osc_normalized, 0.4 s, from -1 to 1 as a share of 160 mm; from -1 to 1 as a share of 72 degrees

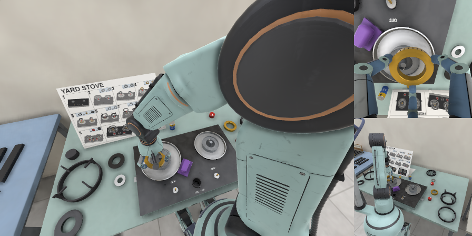R 309 150 132, 0 1 -100, 61 79 1, 88, tips 0 -55 147, 44 24 147, -45 25 147. Base. Head -28 49. Camera 44 174 684, 58 -30 -76, -46 -89 0

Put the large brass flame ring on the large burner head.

[0.051, -0.157, -0.125, 0.000, 0.000, 0.000, -0.03, 0.000, 0.000, 0.000, 0.000, 0.000, 0.000, 0.000, 0.000, 0.000, 0.000, 0.000, 0.000, 0.000, 0.000]
